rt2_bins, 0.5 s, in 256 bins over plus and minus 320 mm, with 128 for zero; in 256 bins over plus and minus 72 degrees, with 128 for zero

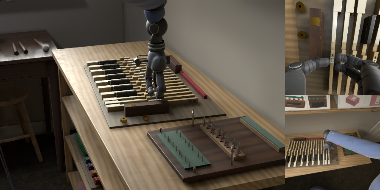R 760 -348 53, 0 0 -100, 9 100 0, 14, tips 0 -19 159, 15 17 160, -15 17 160. Base. Camera 173 -1884 714, 30 88 -37, 94 -33 -1

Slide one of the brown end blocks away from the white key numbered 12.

0 128 128 122 128 128 128 235 128 129 128 128 127 128 128 127 128 128 128 128
